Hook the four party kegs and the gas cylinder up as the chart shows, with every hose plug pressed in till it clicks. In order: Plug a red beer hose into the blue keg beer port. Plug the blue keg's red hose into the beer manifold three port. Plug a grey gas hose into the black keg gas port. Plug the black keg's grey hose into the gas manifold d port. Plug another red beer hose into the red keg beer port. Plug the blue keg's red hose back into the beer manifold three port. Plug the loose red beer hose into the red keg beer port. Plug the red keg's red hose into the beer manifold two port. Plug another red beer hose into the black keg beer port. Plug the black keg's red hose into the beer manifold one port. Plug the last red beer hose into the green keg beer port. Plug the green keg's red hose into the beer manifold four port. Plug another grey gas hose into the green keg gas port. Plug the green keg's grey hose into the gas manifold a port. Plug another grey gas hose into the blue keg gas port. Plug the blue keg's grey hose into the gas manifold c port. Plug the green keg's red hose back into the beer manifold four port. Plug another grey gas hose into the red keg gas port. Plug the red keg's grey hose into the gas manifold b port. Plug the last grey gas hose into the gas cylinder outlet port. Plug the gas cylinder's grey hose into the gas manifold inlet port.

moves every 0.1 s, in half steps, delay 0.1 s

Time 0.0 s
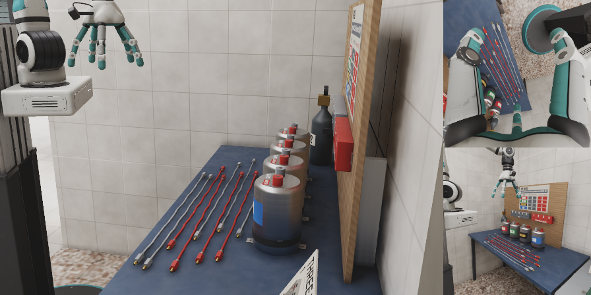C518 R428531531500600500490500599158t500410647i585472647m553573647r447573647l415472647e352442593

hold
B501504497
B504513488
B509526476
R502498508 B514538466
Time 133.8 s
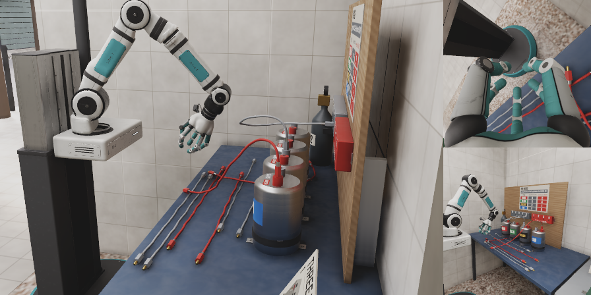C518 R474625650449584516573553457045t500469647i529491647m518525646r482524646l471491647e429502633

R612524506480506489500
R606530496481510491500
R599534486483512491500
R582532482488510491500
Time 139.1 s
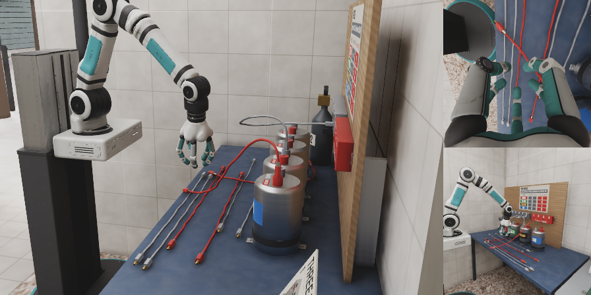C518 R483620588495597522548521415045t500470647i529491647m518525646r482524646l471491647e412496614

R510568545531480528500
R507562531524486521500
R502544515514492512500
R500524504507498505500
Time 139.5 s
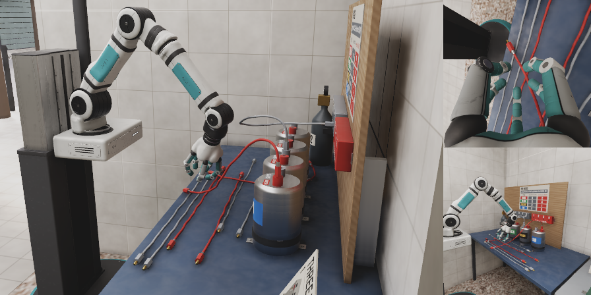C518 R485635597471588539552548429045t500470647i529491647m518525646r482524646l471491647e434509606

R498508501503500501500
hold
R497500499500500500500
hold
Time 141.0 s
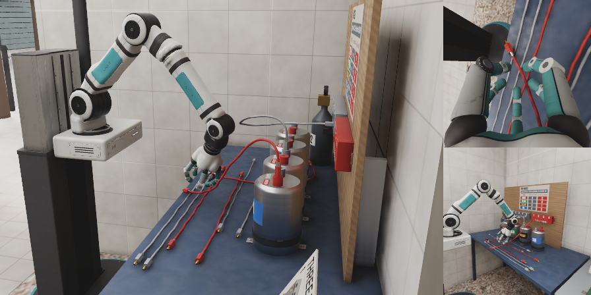C518 R484642598470586541551550430045t500470647i529491647m518525646r482524646l471491647e439514603

R492544502t500506500i495502500m498496500r503496500l505502500
R498536501t500509500i492503500m496494500r505493500l508503500
R500520500t500510500i490503500m494492500r506491500l511503500
Rt500505500i495501500m493491500r506492500l506502500
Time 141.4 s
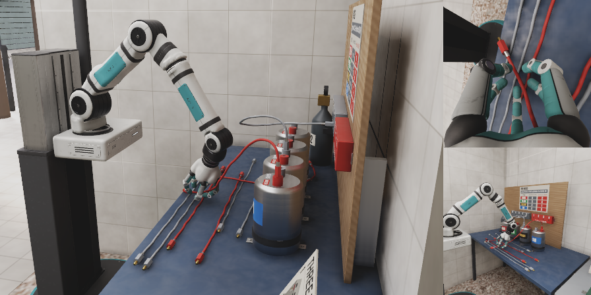C518 R483652599470586541550550430037t500475647i525492647m516522646r484521647l475492647e444519601

Rt500505500i494502500m497496500r503496500l506502500
Rt500504500i495501500m497496500r502497500l504501500
Rt500503499i495502498m498498498r502497498l505502498
Rt500504498i494502497m497496498r504495498l506502497
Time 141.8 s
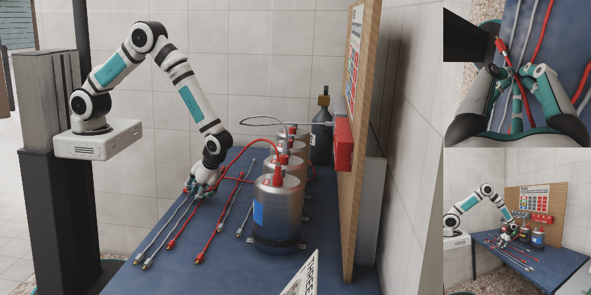C518 R483653599471586541550550430021t500482647i518494647m511515647r489515647l482494647e444519601

Rt500501500i499500500m499499500r500499500l501500500
Rt500500501
Rt500499501r499502501
hold
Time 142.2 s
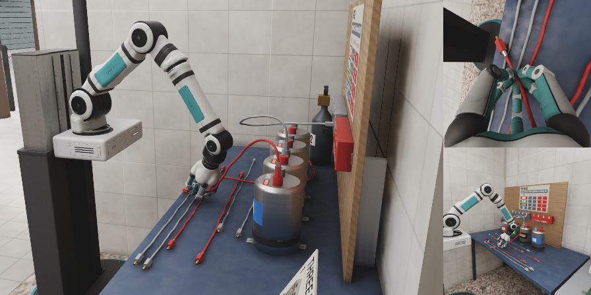C518 R483653599471586541550550430015t500484646i515495646m509513646r491512646l486495646e444519601

R498494501
R497482502501502502500
R492456507504502502500
R488428512506500503500
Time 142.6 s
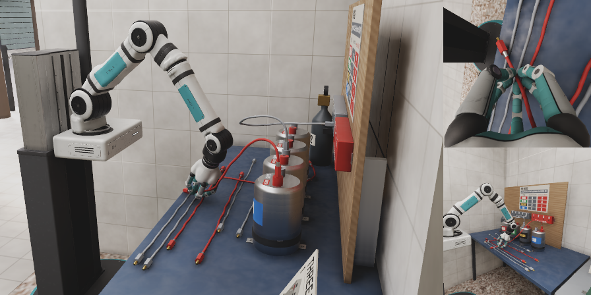C518 R483652600470586541550551430016t500484647i515495647m509514646r491513646l485495647e443518601

R483412522507500505500
R477412532509500507500
R464432549511500507500
R450456564511502507500
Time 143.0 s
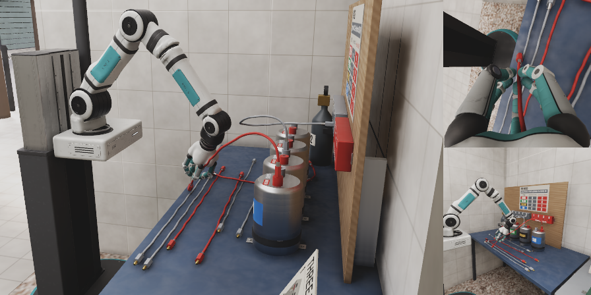C518 R479634604468583545548556432017t500484647i515495647m510514646r491513646l485495647e435509606

R447478568509502507500
R451492563507500505500
R460500554
R465500546m500499500
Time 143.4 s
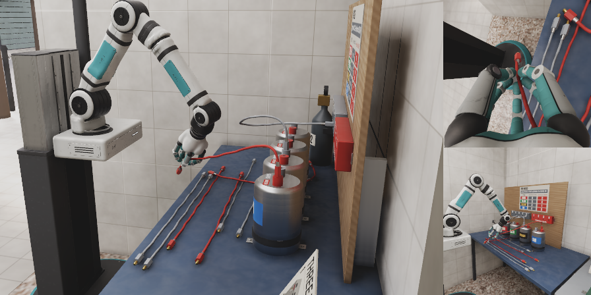C518 R469628619465579551545562435017t500484647i515495647m510514646r491513646l485495647e428503612

R469498542
R470498541
R478498529
R487498517
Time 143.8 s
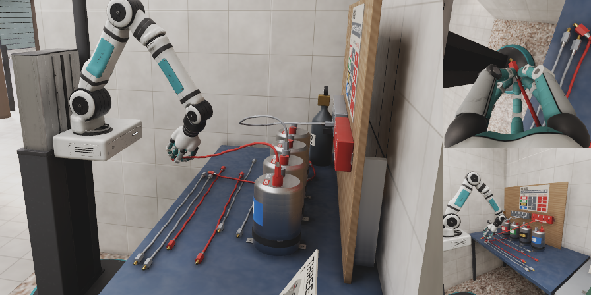C518 R462628629464578551545562436017t500484647i515495647m510514647r491514646l485495647e423500616

R492500507
hold
hold
Rr500499500
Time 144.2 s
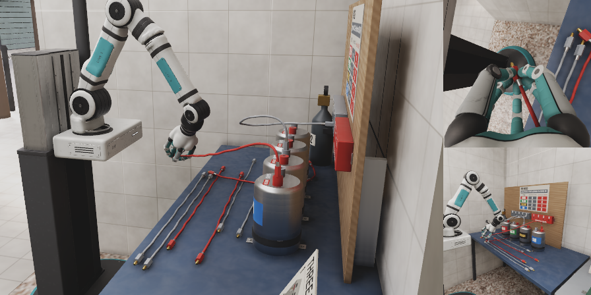C518 R460628631464578551545563436017t500484647i515495647m510514647r490514647l485495647e422499618

hold
hold
hold
hold
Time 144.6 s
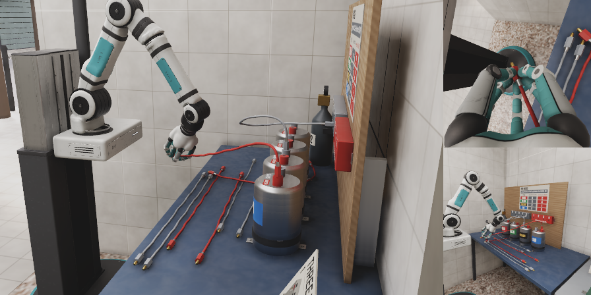C518 R460628631464578551545563436017t500484647i515495647m510514647r490514647l485495647e423499617

Rt500503500i497501500l503501500
Rt500505500i495502500l505502500
Rt500501500i495502500l505502500
Rt500502499i497501499m499498499r502498499l503501499
Rt500506496i491503494m494491495r506491495l509503494
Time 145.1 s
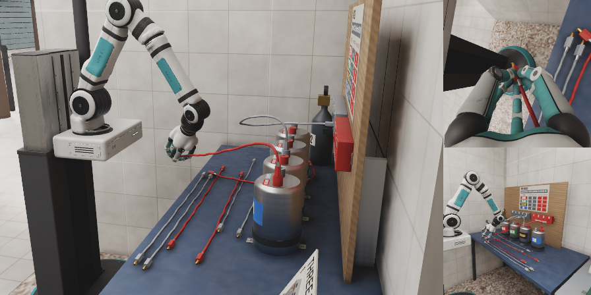C518 R460628631464578551545563436017t500486648i514496648m510514647r490514647l487496648e423499617

Rt500511494i485505490m490486491r510486491l515505490
Rt500513492i482506487m489484488r511484488l518506487
Rt500512493m489485489r511485489
hold
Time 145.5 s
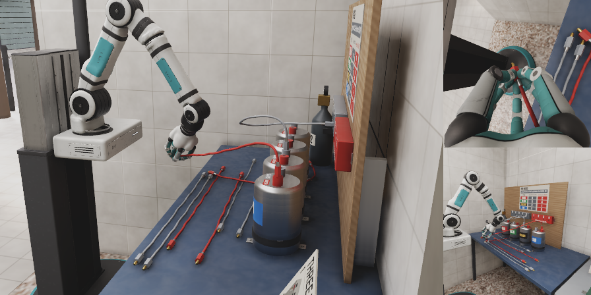C518 R460628631464578551545563436012t500488646i512496647m509512646r491512646l488496647e423499617

Rt500511494i483505489l517506489
hold
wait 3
R499496498500502500500
R503492494499506498500
